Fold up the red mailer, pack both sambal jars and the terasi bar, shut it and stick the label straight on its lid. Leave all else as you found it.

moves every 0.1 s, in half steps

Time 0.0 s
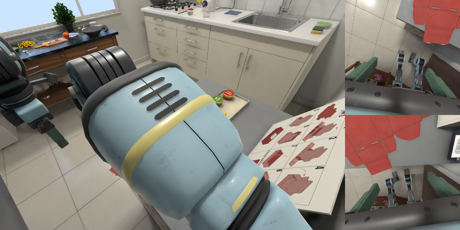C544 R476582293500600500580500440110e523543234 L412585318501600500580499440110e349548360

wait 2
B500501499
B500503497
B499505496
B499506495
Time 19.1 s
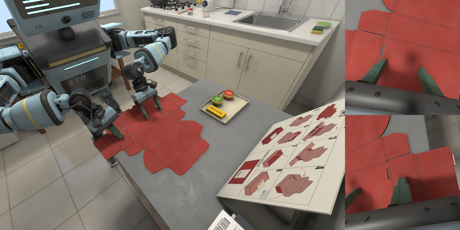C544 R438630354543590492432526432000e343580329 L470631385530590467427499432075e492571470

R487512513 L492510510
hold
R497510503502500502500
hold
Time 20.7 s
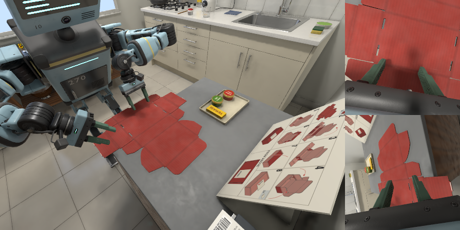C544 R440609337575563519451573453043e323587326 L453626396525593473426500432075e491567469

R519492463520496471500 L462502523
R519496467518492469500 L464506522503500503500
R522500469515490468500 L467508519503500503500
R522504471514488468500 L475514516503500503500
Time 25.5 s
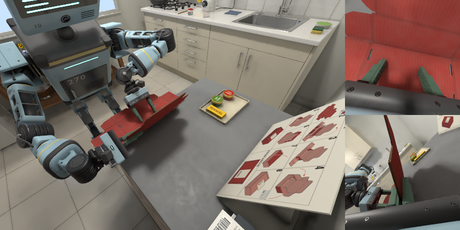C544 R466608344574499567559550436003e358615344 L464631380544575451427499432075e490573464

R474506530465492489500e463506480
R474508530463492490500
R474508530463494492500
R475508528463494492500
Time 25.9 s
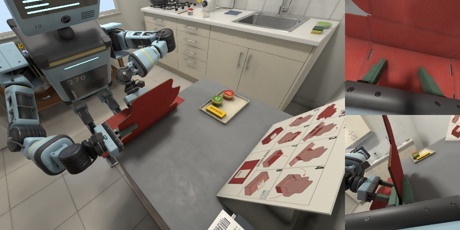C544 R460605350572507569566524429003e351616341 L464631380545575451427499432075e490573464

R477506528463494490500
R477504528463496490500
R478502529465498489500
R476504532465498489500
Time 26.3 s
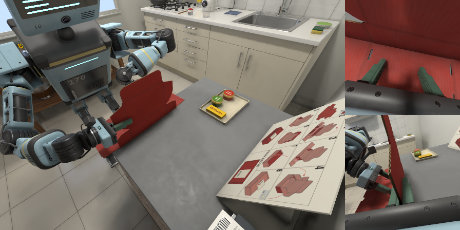C544 R454605355572517567569497427003e344618339 L464631380544575451427499432075e490573464

R474508532463500490500e458496487
R473516535463502490500e454496486
R471522537465502489500
R472528539465504489500
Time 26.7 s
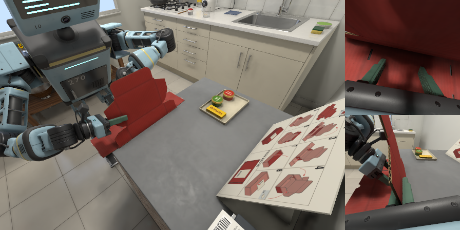C544 R447608362575525561566470431003e334619337 L464631380544575451426499432075e490573464

R473528537467504491500 L504530499
R484520528479502498500
hold
hold
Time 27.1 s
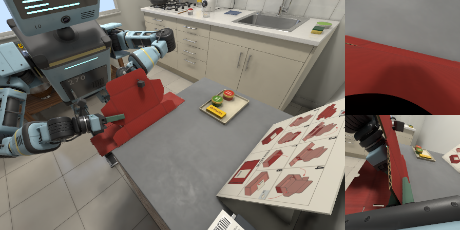C544 R443611366579529555561454436003e327620337 L464631380544575450426499433076e490573464

hold
R519494492516498515527
R532484477528498525500
R539478465532498526500
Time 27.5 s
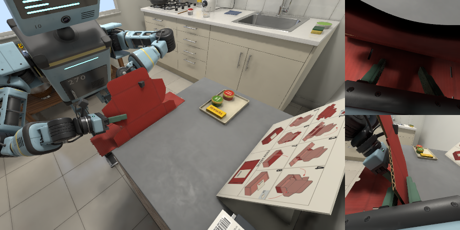C544 R446609364576529559566466433027e332618337 L464631380544575450426499433076e490573464

R537480461534498525500
R535484462534500523500
R533490464533500521500
R533496466533500521500e546476504
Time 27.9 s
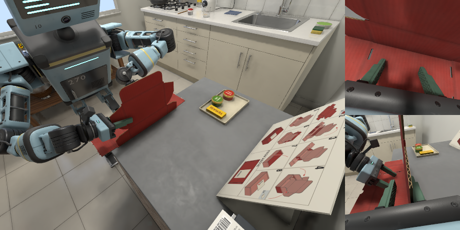C544 R454604356570526567570495429030e344614337 L464631380544575451426499433076e490573464

R533502466532502524500
R532506466532502524500
R527508465531502522500
R507510449529502522500
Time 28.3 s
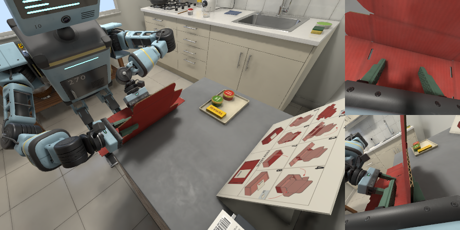C544 R460604349566521572568524431030e354609339 L464631380544575451426499433076e490573464

R483514430528502523500
R461516414526502523500
R452522414522504524500
R459532433509512525500
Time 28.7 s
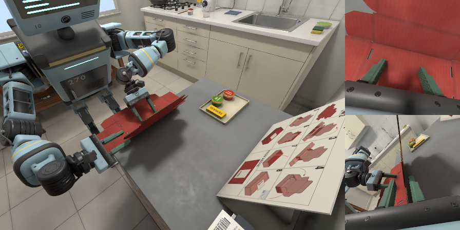C544 R453607333564519575560548436030e357604338 L464631380544575451426499433076e490573464

R470544455500522527500e443510476
R477550470494526528500e429514477
R483548477491526524500
R491530486493516514500
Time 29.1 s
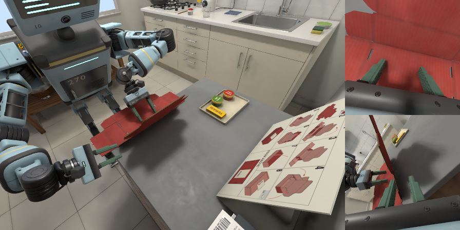C544 R447617326571534562537556426030e344606334 L464631380544575451426499433076e490573464

hold
hold
hold
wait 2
R505504495
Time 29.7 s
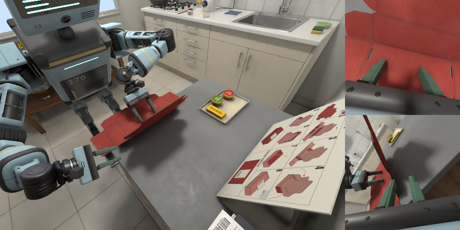C544 R446618325572536560535556424030e342607334 L464631380544575451426499433076e490573464

R507506494
hold
hold
R502506498505508513470
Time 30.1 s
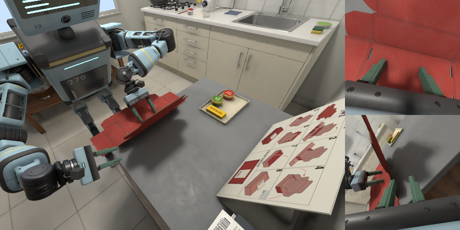C544 R447618325572536559534556425030e343606334 L464631380544575451426499433076e490573464

R500510500510516526500
R498512502511520532500
R498514502509520533500
R498512502509518531500
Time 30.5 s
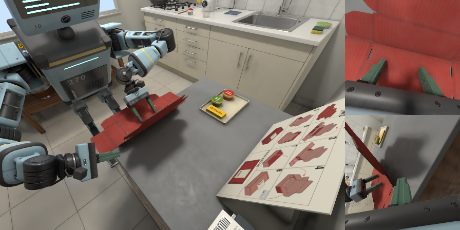C544 R446620326570549552508567426000e340604332 L464631380544575451426499433076e490573464

R498512502511518530500
R498512502511520532500
R500510502511520532500
R500512502509518531500e507472494
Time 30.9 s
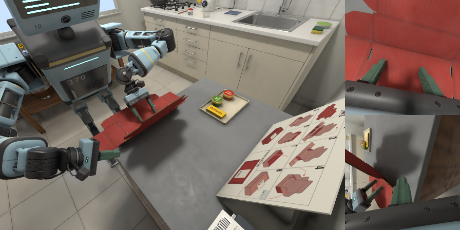C544 R445622328564561546481571432000e339600331 L464631380544575451426499433076e490573464

R500512502509518531500e509472496
R498512502511520532500e512474497
R499512504511518532500
R502512508511514532500
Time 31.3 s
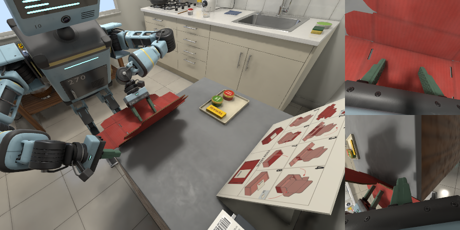C544 R444624329554572543455568442000e342594330 L464631380544575451426499433076e490573464

R507514515513510532500
R513514524514500526500
R517510529514490517500
R510506526511488512500
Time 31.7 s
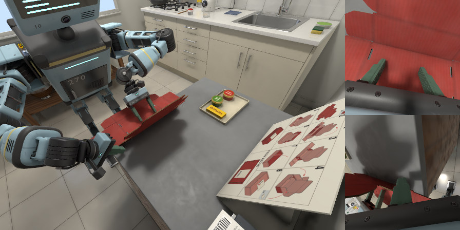C544 R447626334540576551445565448000e352592333 L464631380544575451426499433076e490573464

R499500525508492507500
R484488530502500502500
R474480541495504497500
R482476549490510492500e438494477
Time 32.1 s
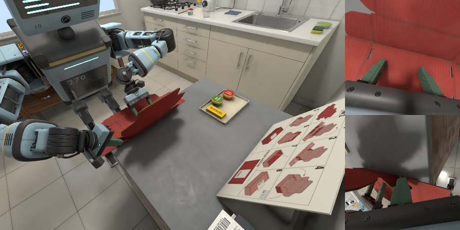C544 R442623343541576550444564447000e348592331 L464631380544575451426499433076e490573464

R498476554490514490500e449488483
R516480554491512488500
R534488550492510490500
R548502543495508495500
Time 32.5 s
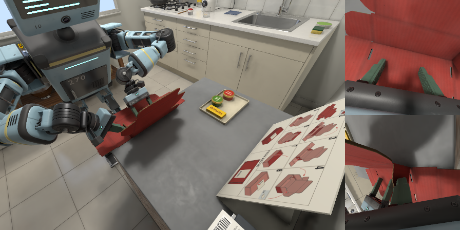C544 R446619354551576540444564448000e342590329 L464631380544575451426499433076e490573464

R559516534
R561528517500500500500
R556534502
R536526494
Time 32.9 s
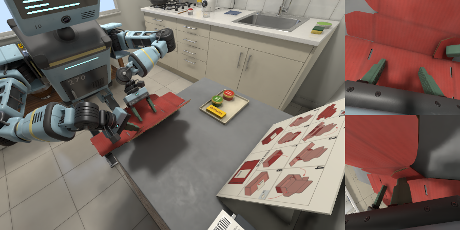C544 R458624358551576539444564448000e353592333 L464631380544575451426499433076e490573464

R509508494
R469484490
R434466480502498500500e434480471
R420466460505496503500
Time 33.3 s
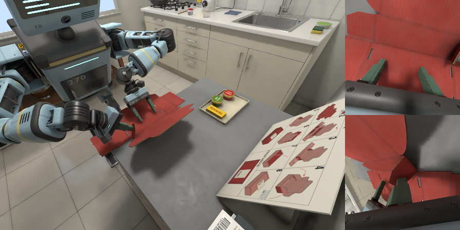C544 R449620355551576540445565448000e347590331 L464631380544575451426499432076e490573464

R425478449505494505500
R455492463
R486500485
hold
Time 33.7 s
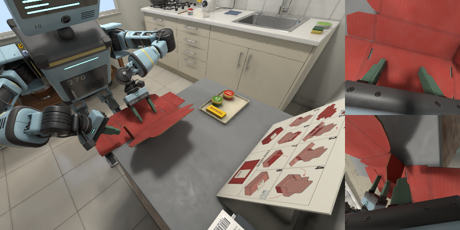C544 R441617349549576543445565447000e338589328 L464631380544575451426499433076e490573464

R503502497
hold
hold
R481500525488508501500 L506514499507498505500
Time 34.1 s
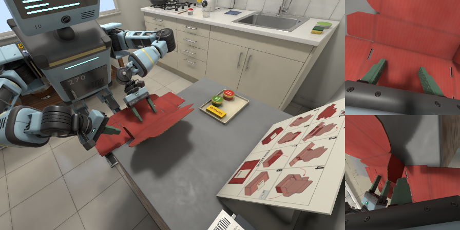C544 R440617350549577541444564447000e338589328 L464631380544575451426499432076e490573464

R461496554475514499500 L506502499510498510500
R448494569469514499500 L503500497516498515500
R446498571470512503500e472464494 L502500498520500518500e496484493
R446502573471510506500 L500500498523502522500
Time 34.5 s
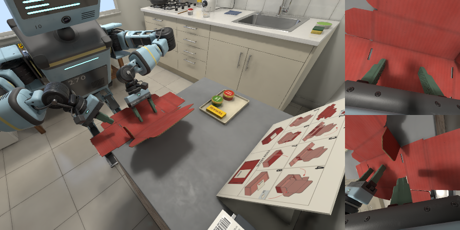C544 R429617365551584518438551440000e330583326 L465631380535585461427499432075e489571464

R449506575471508508500 L500500498524500523500
R461510574469508509500 L500500498523500522500
R475514573469506509500 L498500498523502522500
R487516570469506509500e596470526 L500502498523502522500
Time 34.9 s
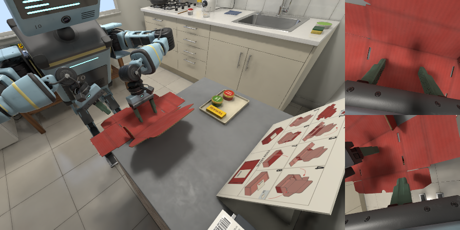C544 R421620380547588494432532434000e339578328 L465631379520595478426499432075e488570461

R490520568469506507500e604472534 L500502498523500522500
R488538564469506501500e601490541 L499500496521500522500
R484554557472506496500 L499500496521502522500
R485554542478504493500 L498502498523502522500
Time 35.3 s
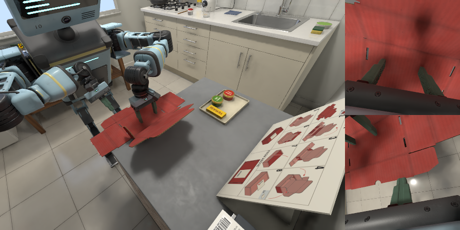C544 R418628393547584473429517432000e360575336 L465631378504600494426499433075e486572456

R489546525486504491500 L498504498523500520500
R498536509494502491500 L499508496516500515500e487504476
R511530495497502488500 L500516498510500510500
R527530482500502484500 L500520500505500505500
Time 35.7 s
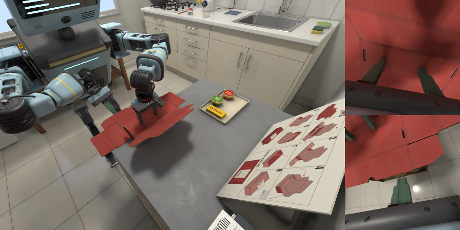C544 R419636394553578468429520432000e366581340 L465632378494600505426499433075e483573451

R535526474502502481500e479522488 L500526502
R527490476501502487500e483492489
R518450482e488462490 L500526502
R521432473500500498500e481454490
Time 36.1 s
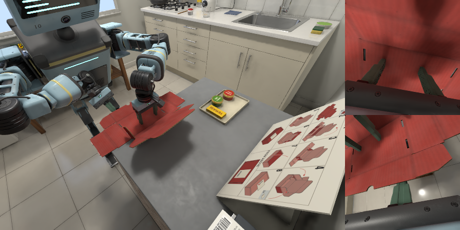C544 R424632390558575468430526433000e363580337 L465632378495600505426499432075e483573451

R530436461e475456487
R542454448e473468488
R549474442e475482489
R553500441e479500488
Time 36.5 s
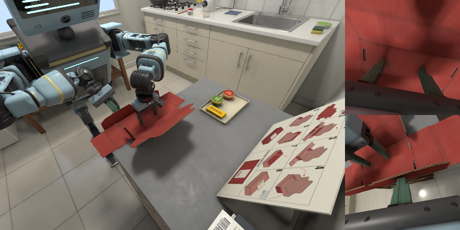C544 R432624380559574468431526433000e357574335 L465632378495600504427499432075e483573451

R548520447e486512491
R531520463
R511506485 L499526504
R487490513
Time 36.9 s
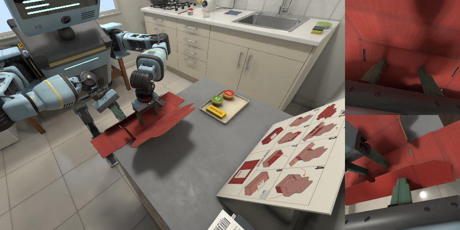C544 R436626376559574468431526433000e356576334 L465632378495600504427499432075e483574451

R465480536
R452492553e516490509
R452508553e523498513
R470510533
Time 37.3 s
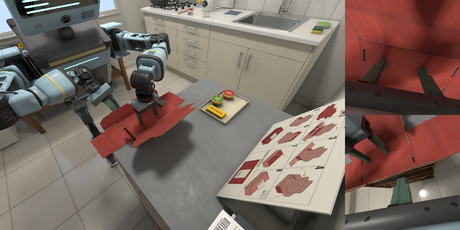C544 R426625386559574468431526433000e359574335 L465633378495600504427499432075e483573451

hold
hold
R502500500
hold
hold
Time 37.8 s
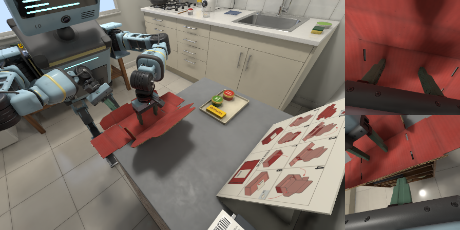C544 R426625387559574468430526433000e360575336 L465633378495600504427499432075e483573451

R500500500
R500500502
hold
hold
hold
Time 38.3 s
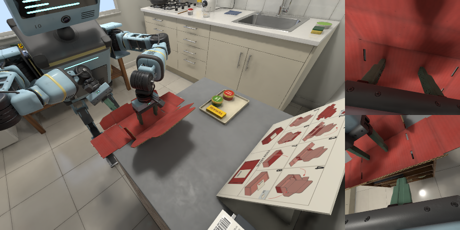C544 R426625387559574468430526433000e360575336 L465633378495600504427499432075e483573451

R488502484513496501500
R475502469525490501500
R467502460531488499500
R467504462531486501500
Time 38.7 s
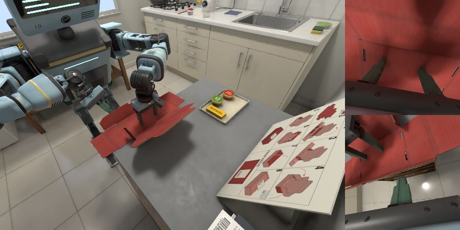C544 R421625382560578483434536434000e344577329 L465633378495600505427499432075e483573451

R469502464531486501500e380508475
R469502462531488499500e387504488
R469502462531488499500
R469502464531488499500
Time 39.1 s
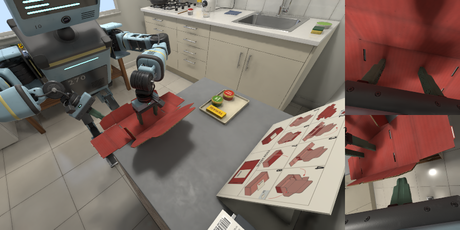C544 R414625375560579507440551438000e318579326 L465633378495600504427499432075e483573451

R470504466529488502500
R479504468529488500500
R506508482522490499500
R536510496515494501500
